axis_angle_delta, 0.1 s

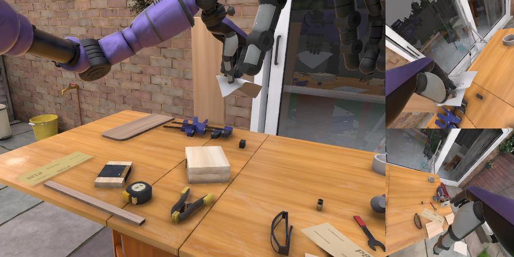R 663 33 436, 0 0 -100, 100 0 0, 168, tips 26 -19 216, 37 182 218, 7 183 219, -22 184 213, -49 181 180. L 860 718 290, 0 1 -100, -92 -39 -1, 0, tips 27 -66 219, 38 -89 220, 7 -86 219, -22 -88 213, -48 -92 192. Camera 345 -361 483, 28 90 -33, 95 -30 1

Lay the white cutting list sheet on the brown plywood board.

right position: 0.0 0.0 0.0; rotation: -0.62 -0.59 -0.53 0.1; thumb: 0.0 0.0 0.0
left position: -2.9 4.6 -0.1; rotation: -0.28 0.36 -0.89 1.2; thumb: 0.1 -1.3 -0.4; index: -0.1 0.7 -0.2; middle: 0.0 0.2 -0.1; ring: 0.0 -0.1 0.0
